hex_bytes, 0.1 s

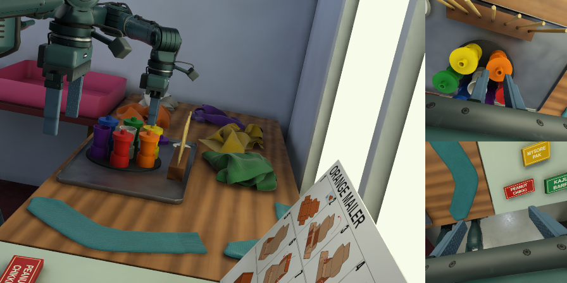R -200 259 908, 0 100 0, -4 0 -100, 110. L -90 377 1460, 0 100 0, -2 0 -100, 26. Base. Camera 1292, 5 27 96, 98 -18 0

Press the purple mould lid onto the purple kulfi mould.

80080080080080080000081A6FE7EE800800800C28800800800
